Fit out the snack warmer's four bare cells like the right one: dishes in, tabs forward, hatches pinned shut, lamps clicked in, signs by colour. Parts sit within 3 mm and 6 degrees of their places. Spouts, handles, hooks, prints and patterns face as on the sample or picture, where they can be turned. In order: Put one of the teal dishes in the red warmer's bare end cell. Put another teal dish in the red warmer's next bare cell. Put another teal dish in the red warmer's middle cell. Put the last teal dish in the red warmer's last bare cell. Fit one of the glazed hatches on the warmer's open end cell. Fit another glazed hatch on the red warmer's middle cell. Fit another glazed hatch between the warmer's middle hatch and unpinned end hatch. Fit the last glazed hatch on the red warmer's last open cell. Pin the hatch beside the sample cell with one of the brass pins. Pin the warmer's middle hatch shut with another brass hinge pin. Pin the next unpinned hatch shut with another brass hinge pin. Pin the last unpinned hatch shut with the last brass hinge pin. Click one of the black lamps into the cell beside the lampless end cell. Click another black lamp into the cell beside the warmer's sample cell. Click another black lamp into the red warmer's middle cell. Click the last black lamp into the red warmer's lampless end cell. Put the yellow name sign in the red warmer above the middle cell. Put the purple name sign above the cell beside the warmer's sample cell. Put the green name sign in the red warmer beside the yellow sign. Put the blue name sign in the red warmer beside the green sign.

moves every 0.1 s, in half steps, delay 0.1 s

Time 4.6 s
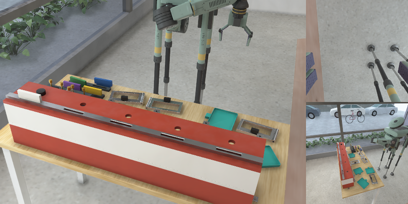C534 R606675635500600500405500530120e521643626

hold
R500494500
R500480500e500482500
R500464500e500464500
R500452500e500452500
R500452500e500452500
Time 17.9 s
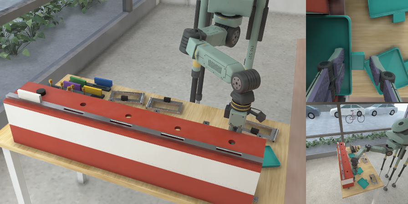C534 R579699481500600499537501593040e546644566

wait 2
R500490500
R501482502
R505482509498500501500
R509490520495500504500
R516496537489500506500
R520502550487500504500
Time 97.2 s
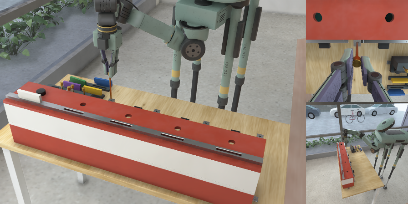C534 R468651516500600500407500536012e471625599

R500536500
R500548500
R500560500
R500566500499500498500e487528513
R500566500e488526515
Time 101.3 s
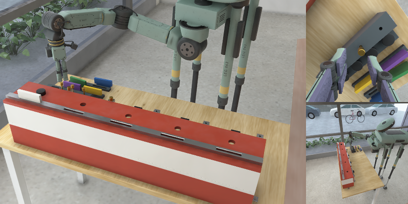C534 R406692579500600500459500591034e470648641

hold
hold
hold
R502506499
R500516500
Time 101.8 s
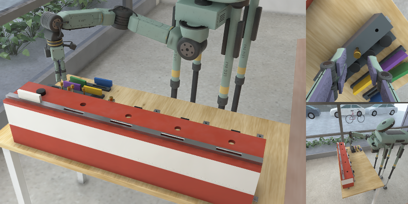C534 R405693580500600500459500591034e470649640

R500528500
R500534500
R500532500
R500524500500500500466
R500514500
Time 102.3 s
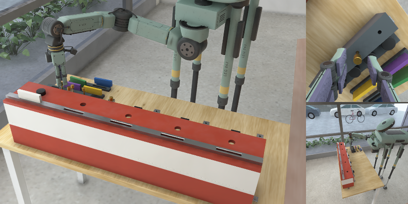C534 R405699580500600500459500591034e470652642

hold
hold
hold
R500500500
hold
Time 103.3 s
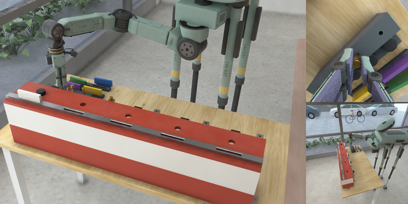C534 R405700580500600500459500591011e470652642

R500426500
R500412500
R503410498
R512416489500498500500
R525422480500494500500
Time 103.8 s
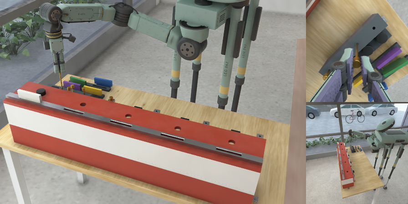C534 R406682580500600500459500591011e470643638

R546438464501490502500
R566446451500486500500
R581456438500482500500
R593462427499480498500
R602470422499478498500
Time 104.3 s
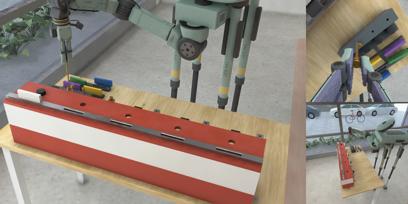C534 R419665570499600500450500587011e472634636

R605474419501478497500
R603476421501478497500
R603476421499478498500
R603478421499478498500e500474457
R605478419499478498500
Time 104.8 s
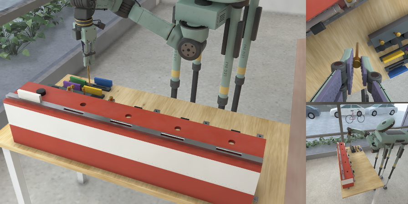C534 R445658549499600500434499575011e472630629

R605476419500478500500
R603476421499478498500
R603476421499478498500
R605476419499478498500e509472421
R605476417500478500500e517468414
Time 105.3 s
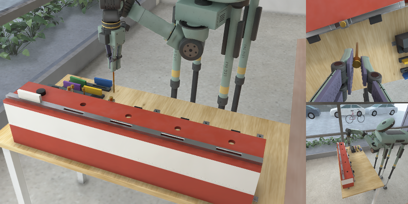C534 R473652528500600500421500561011e472623613

R603476421500478500500e520472412
R602480422499478498500e517488404
R597482425499478498500e514506399
R588490433499480498500e515510408
R571498445497486499500
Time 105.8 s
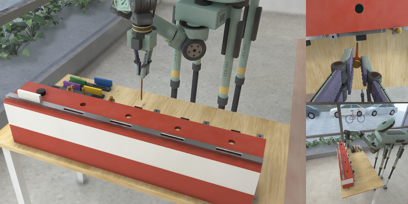C534 R499646508500600501410500544011e477618588

R546508464498492501500
R525512480500494500500
R512510492
hold
hold
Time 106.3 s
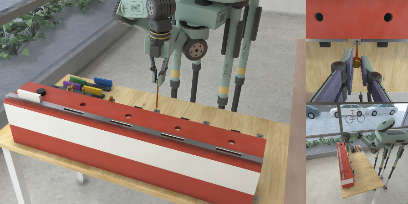C534 R511648499500600500407500536011e480619577

hold
hold
R497508499499500498500
R496518501501500497500
R496526501501500497500
R497528499
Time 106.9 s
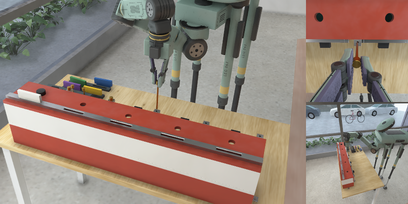C534 R511649499501600500407501536011e479620578

R500530500
R500536500
R500548500
R500560500
R500568500e486524507
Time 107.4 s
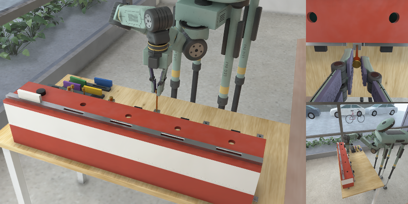C534 R510659499501600500407501536011e476625578

R500568500
R500554500
R500542500
R500528500
R500520500
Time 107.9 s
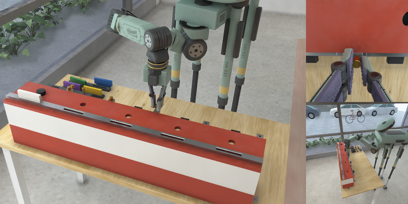C534 R510674499501600500407501536011e472631579

R500510500
hold
hold
R500500500500500500510
hold
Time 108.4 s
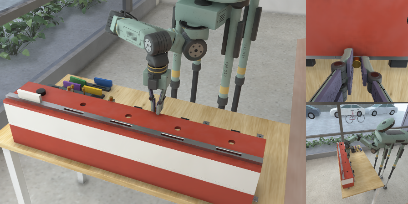C534 R510677499501600500407501536011e472632580

hold
hold
R500498500500500500512
R500486500
R498474501
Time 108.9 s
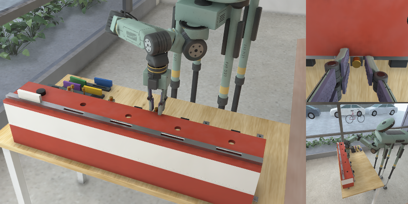C534 R510676499501600500407501536028e472632580

R492464506500502500500
R480462516500506500500
R453474534500510500500
R432490553500516500500
R413506568500520500500
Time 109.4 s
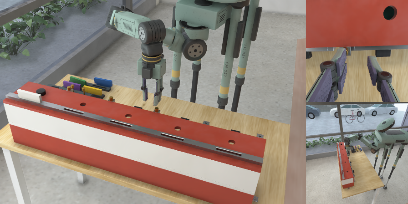C534 R504669504501600500409501541034e472629584

R405516577501524502500e481512600
R401524582501524502500e486516601
R401526582501524502500e491520598
R402528581502524499500e495526593
R401528582502524499500
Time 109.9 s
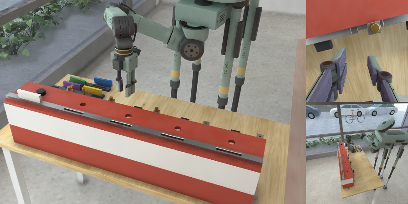C534 R478674525501600500420501559034e467634609

R402528581501524502500
R402530581501524502500
R403530582501524502500
R403530582501524502500
R402532583501524502500
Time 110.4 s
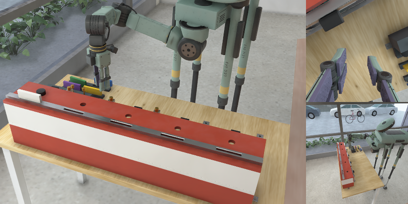C534 R453681546501600500434501575034e468641631

R402532581501524502500
R402532581501524502500
R406530578501524502500
R414526570501522502500
R428522558501518502500
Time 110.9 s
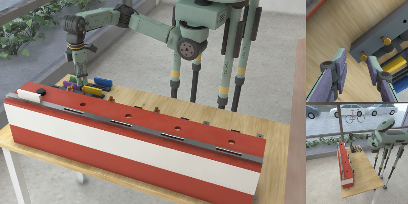C534 R428690567501600500452500588034e471647643

R450516541499512503500
R469510526499508503500
R485504510
hold
hold
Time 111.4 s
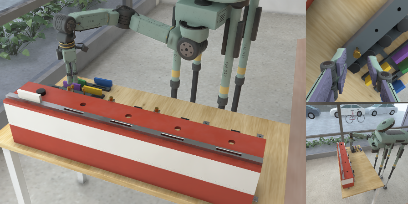C534 R418693575500600500459500591034e472650646

hold
R500506500
R500516500
R500528500
R502536499
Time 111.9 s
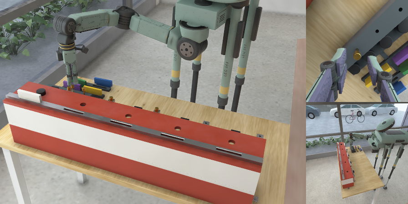C534 R418695575500600500459500591034e472650646

R502534499
R500522500500500500466
R500512500
R500506500
hold
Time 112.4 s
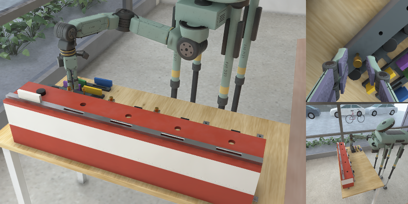C534 R419701575500600500459500591026e472654646

hold
hold
hold
hold
R500486500
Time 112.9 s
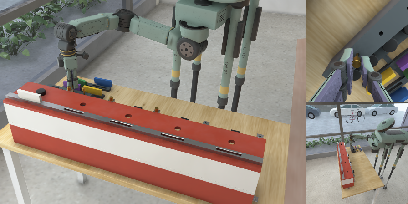C534 R419701575500600500459500591012e472654647

R500470500
R500444500
R500426500
R500412500
R502408499
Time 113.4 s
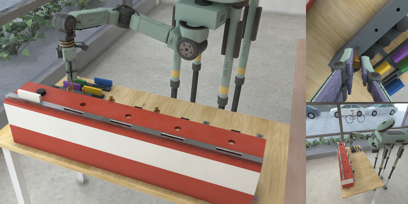C534 R419689575500600500459500591011e472649645

R513412491500498500500
R530422480500496500500
R549438465502492499500
R568448451502488499500e506464484
R587458439500484500500e504470485
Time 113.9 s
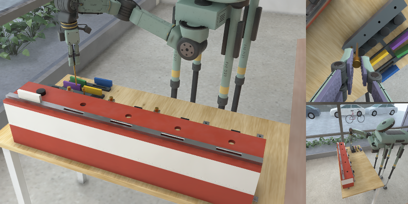C534 R426669569500600500456500590011e473638641

R599466433500484500500e503474483
R606474428499482498500e499476474
R609478426501482497500
R609480426501482497500
R608480424499482498500
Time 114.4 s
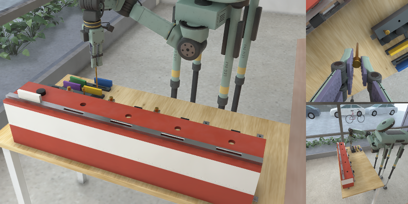C534 R453661551499600501442499582011e474630635

R608482424499482498500
R610482423499482498500e498470436
R609482426499482498500e502468431
R613480424499480498500e505468422
R610480423499480498500
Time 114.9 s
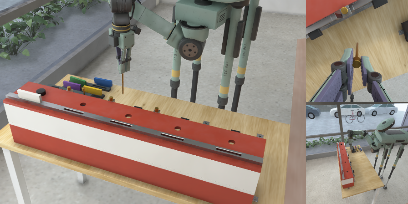C534 R481656532500600500430499571011e473623619

R608482424500482500500e499494399
R610482423500482500500e504498391
R612482422499482498500e518488394
R611480425499482498500e525494387
R611480425497482499500e530502383
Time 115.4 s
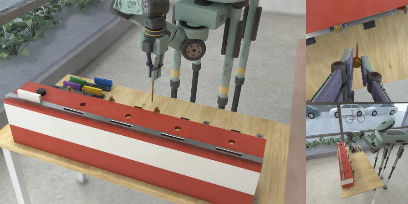C534 R510651512500600501419499558011e475619593

R608482424497482499500
R607482425500482500500
R606482428500482500500e561500391
R605486427497482499500e564510394
R592496436497484499500
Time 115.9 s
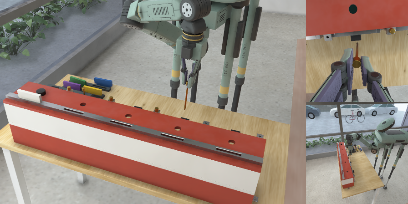C534 R538646493500600501410499544011e488617564

R573502451497488499500
R548508468499492498500
R527514479499494498500
R508512490
hold
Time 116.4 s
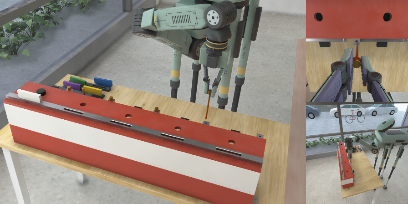C534 R553647483500600500407500536011e500619548

R500500500
hold
R500502500
R498508501
R497516502501500497500
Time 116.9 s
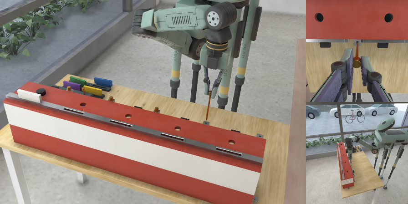C534 R553648483500600500407500536011e499619548

R497524499
R497528499
R500532500
R500536500
R500548500
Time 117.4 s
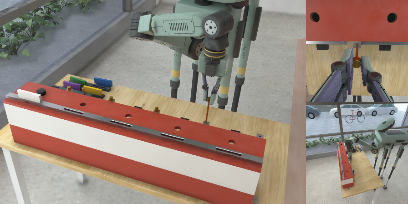C534 R552655483502600500407501536011e497622548

R500560500
R500568500
R500568500
R500554500
R500542500
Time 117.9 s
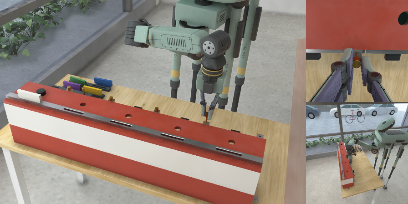C534 R552671483501600500407501536011e492629548

R500528500
R500520500
R500510500
hold
hold
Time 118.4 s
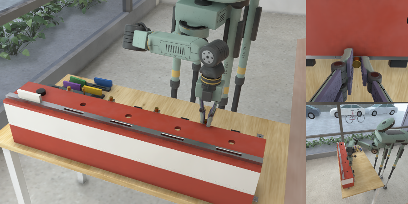C534 R552677483502600500407501536011e491633547

R500500500500500500510
hold
hold
hold
R500498500500500500513
R500486500
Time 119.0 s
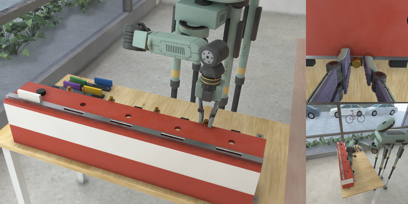C534 R552677483502600500407501536021e491633547

R498474501500502500500
R491464508500506500500
R481462518500516500500
R459472540500534500500
R435484561500552500500e453474577
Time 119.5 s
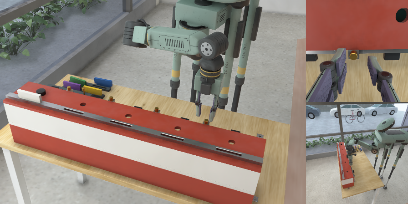C534 R551670484502600500409502541034e490630550

R416498576502566499500e441476602
R405508584503576501500e436500606
R397516584503580501500e438522607
R394520582503582501500e446520614
R394522579503580501500e461508621
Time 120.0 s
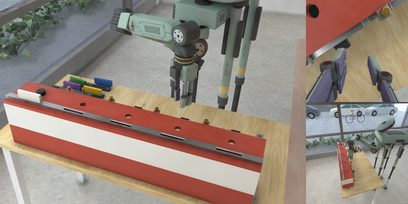C534 R529670503501600499447501585034e475628575

R393522577503580501500e471502626
R395524573503578501500e484502622
R392526573503580501500e494500620
R389526575503580501500e502502617
R394524572503578501500e508502608
